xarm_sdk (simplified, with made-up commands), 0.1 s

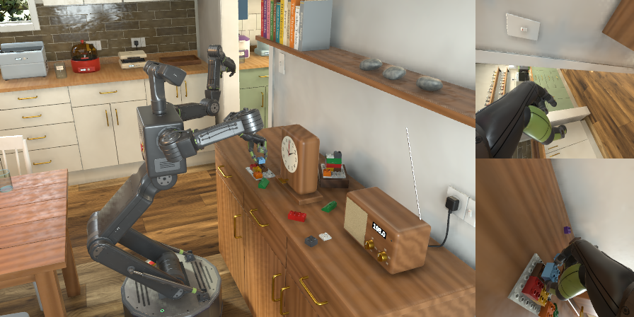R 458 -83 52, 3 -52 -86, 100 7 -1, 16, tips 15 25 124, 15 66 125, 7 45 62, -10 42 56, -22 41 51. L 481 541 304, -8 61 -79, -99 -12 1, 26, tips 15 -18 124, 15 -75 126, 7 -43 74, -10 -40 66, -22 -39 59. Base. Camera -191 -1800 888, 27 87 -41, 95 -31 -2
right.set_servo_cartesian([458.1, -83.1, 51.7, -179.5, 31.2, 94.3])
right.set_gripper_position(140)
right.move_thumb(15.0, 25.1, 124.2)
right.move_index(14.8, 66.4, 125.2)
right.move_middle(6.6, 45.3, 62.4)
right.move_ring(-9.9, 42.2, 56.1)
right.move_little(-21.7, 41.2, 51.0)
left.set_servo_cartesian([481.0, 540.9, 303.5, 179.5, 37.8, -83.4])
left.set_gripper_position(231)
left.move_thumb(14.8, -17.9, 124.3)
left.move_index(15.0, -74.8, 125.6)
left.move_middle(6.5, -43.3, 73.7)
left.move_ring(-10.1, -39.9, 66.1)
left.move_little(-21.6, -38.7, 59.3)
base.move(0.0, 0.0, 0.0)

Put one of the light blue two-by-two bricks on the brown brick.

right.set_servo_cartesian([457.0, -84.7, 48.7, -179.6, 31.0, 94.3])
right.set_gripper_position(5)
right.move_thumb(16.0, 38.9, 121.1)
right.move_index(16.6, 52.9, 122.2)
right.move_middle(6.6, 45.3, 62.3)
right.move_ring(-10.0, 42.4, 56.0)
right.move_little(-21.3, 41.2, 50.8)
left.set_servo_cartesian([481.1, 540.4, 303.7, 179.5, 37.8, -83.4])
left.set_gripper_position(227)
left.move_thumb(14.7, -18.1, 124.3)
left.move_index(14.9, -75.0, 125.6)
left.move_middle(6.5, -43.2, 73.8)
left.move_ring(-10.1, -39.9, 66.2)
left.move_little(-21.3, -38.6, 59.2)
